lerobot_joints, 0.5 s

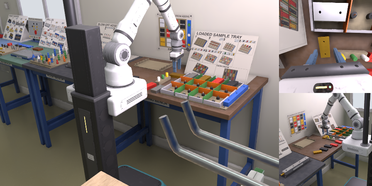R joints 7 38 111 0 32 78, 558 -59 60, 0 0 -100, -100 -8 0, 54. Torso joints 555. Base. Camera -989 -978 673, 71 58 -40, 61 -79 -6
{"j1.pos": 6.8, "j2.pos": 37.7, "j3.pos": 110.7, "j4.pos": 0.1, "j5.pos": 31.6, "j6.pos": 78.4, "grip.pos": 49, "t1.pos": 554.9, "forward.pos": 0.0, "left.pos": 0.0, "turn_left.pos": 0.0}

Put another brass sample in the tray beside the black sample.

{"j1.pos": 6.6, "j2.pos": 40.7, "j3.pos": 109.9, "j4.pos": 0.2, "j5.pos": 29.3, "j6.pos": 78.5, "grip.pos": 49, "t1.pos": 554.8, "forward.pos": -0.1, "left.pos": 0.0, "turn_left.pos": 0.0}
